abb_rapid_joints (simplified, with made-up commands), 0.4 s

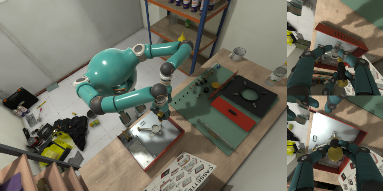R joints 134 30 -79 61 -70 101 -146, 539 31 195, 1 -2 -100, 89 46 0, 22, tips 0 -21 144, 12 17 146, -12 20 146. L joints 110 70 -57 114 -76 84 98, 473 101 167, 17 -31 -93, 90 44 2, 42, tips 0 15 146, 12 -15 147, -12 -74 146. Torso joints 410. Base. Camera 836 -185 972, -50 24 -83, 60 79 -13
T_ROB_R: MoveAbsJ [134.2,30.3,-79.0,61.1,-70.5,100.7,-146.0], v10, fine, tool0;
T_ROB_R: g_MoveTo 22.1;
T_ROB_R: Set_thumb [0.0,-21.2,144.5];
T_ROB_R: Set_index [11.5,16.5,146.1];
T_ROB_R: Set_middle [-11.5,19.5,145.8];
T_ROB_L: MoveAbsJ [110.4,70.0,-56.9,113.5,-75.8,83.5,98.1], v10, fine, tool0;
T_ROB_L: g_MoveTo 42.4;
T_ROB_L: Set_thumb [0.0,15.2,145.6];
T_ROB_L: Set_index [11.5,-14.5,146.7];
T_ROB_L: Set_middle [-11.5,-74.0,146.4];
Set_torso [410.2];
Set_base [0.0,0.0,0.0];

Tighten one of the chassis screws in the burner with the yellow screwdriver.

T_ROB_R: MoveAbsJ [137.0,29.7,-84.8,58.9,-65.6,99.0,-98.0], v60, fine, tool0;
T_ROB_R: g_MoveTo 7.7;
T_ROB_R: Set_thumb [0.0,14.1,125.4];
T_ROB_R: Set_index [11.5,-14.5,129.9];
T_ROB_R: Set_middle [-11.5,-13.1,128.1];
T_ROB_L: MoveAbsJ [110.5,70.0,-56.9,113.5,-75.8,83.6,98.1], v10, fine, tool0;
T_ROB_L: g_MoveTo 42.7;
T_ROB_L: Set_thumb [0.0,14.6,145.7];
T_ROB_L: Set_index [11.5,-14.1,147.0];
T_ROB_L: Set_middle [-11.5,-74.1,146.4];
Set_base [0.1,0.0,0.0];
